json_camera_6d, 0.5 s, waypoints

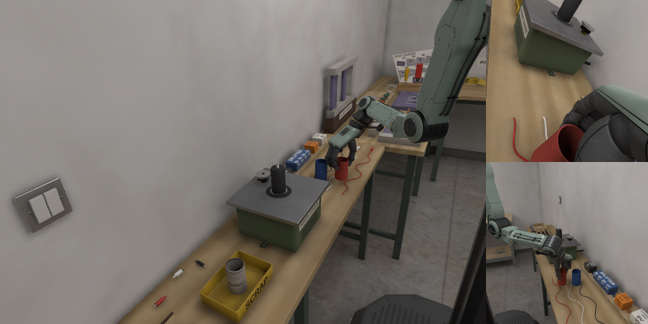R 427 8 1319, 9 89 44, -97 19 -17, 45, tips 20 23 148, 31 88 150, 7 87 150, -13 51 68. Camera 1507, -9 -89 -44
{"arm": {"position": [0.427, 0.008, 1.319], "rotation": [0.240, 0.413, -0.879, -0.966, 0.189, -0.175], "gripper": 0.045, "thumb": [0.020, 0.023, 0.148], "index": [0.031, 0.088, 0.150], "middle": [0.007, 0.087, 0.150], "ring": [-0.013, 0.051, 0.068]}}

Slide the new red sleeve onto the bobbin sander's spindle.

{"arm": {"position": [0.378, -0.059, 1.240], "rotation": [0.240, 0.410, -0.880, -0.966, 0.189, -0.175], "gripper": 0.030, "thumb": [0.022, 0.052, 0.141], "index": [0.030, 0.073, 0.147], "middle": [0.007, 0.073, 0.146], "ring": [-0.014, 0.052, 0.068]}}
